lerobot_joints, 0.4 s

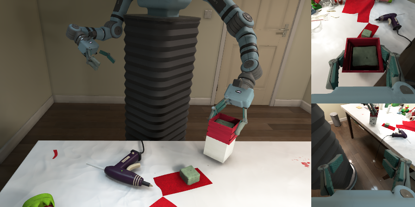R joints 20 1 76 60 -104 89, 367 -30 212, -18 83 -53, 98 21 0, 105. L joints -11 52 52 -59 28 -76, 353 581 127, 73 3 -68, 4 -100 0, 79. Torso joints 483. Camera 987 814 485, -69 -59 -42, -66 75 5
{"right_j1.pos": 20.3, "right_j2.pos": 1.4, "right_j3.pos": 76.2, "right_j4.pos": 59.6, "right_j5.pos": -104.0, "right_j6.pos": 88.7, "right_grip.pos": 88, "left_j1.pos": -10.6, "left_j2.pos": 51.7, "left_j3.pos": 52.4, "left_j4.pos": -59.4, "left_j5.pos": 27.8, "left_j6.pos": -75.8, "left_grip.pos": 66, "t1.pos": 482.6}

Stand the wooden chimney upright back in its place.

{"right_j1.pos": 20.3, "right_j2.pos": 1.4, "right_j3.pos": 76.2, "right_j4.pos": 59.7, "right_j5.pos": -104.0, "right_j6.pos": 88.7, "right_grip.pos": 88, "left_j1.pos": -8.8, "left_j2.pos": 50.0, "left_j3.pos": 50.0, "left_j4.pos": -60.5, "left_j5.pos": 28.1, "left_j6.pos": -76.9, "left_grip.pos": 58, "t1.pos": 482.7}
